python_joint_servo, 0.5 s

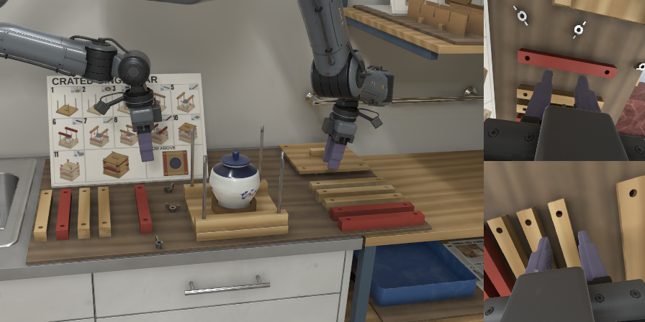R joints 22 7 0 56 -70 -74 -59, 472 -213 96, -10 14 -99, 82 58 0, 36. L joints -34 38 -40 129 -4 -74 7, 128 139 160, 7 -8 -99, -76 -64 0, 31. Torso joints 771. Base. Camera -933 -631 680, 83 40 -38, 45 -89 4
right.servo_j([0.380, 0.131, -0.005, 0.984, -1.228, -1.295, -1.035])
right.gripper.move(0.036)
left.servo_j([-0.590, 0.659, -0.705, 2.260, -0.069, -1.300, 0.123])
left.gripper.move(0.031)
torso.move(0.771)
base.move(0.000, 0.000, 0.000)

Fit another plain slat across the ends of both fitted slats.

right.servo_j([0.409, 0.159, -0.045, 0.932, -1.213, -1.257, -1.117])
left.servo_j([-0.590, 0.657, -0.704, 2.259, -0.070, -1.301, 0.123])
